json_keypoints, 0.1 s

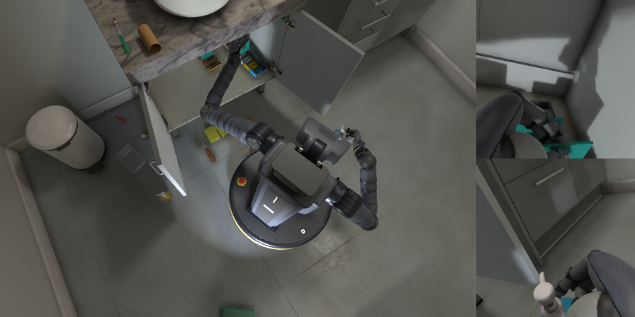R 425 -43 348, -3 82 -57, 100 3 0, 10, tips 15 28 124, 15 63 125, 6 45 63, -10 43 56, -22 42 51. L 533 698 348, 81 -9 -58, -14 -99 -4, 0, tips 15 -41 124, 24 -54 125, 6 -54 125, -10 -42 56, -22 -42 51. Base. Camera -375 -5 1621, 26 20 -94, 64 -76 1
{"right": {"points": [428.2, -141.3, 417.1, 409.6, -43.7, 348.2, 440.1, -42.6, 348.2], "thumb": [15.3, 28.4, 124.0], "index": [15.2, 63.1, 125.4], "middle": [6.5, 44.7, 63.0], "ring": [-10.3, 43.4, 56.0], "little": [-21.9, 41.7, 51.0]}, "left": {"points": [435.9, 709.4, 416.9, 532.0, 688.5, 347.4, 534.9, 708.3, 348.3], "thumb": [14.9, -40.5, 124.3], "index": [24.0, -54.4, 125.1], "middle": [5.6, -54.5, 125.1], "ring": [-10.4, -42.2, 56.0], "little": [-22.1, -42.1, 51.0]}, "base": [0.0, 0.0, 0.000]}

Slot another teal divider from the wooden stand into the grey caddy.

{"right": {"points": [428.1, -141.6, 417.7, 414.8, -43.7, 348.9, 434.8, -43.0, 348.9], "thumb": [17.3, 40.6, 121.0], "index": [17.1, 49.7, 121.5], "middle": [6.4, 44.8, 63.1], "ring": [-10.6, 42.8, 56.5], "little": [-21.4, 41.7, 51.0]}, "left": {"points": [435.9, 709.4, 412.2, 532.0, 688.3, 342.7, 534.9, 708.3, 343.6], "thumb": [17.0, -58.4, 117.2], "index": [22.0, -46.3, 121.9], "middle": [5.5, -46.5, 121.1], "ring": [-10.6, -42.4, 55.7], "little": [-21.5, -41.3, 50.6]}}
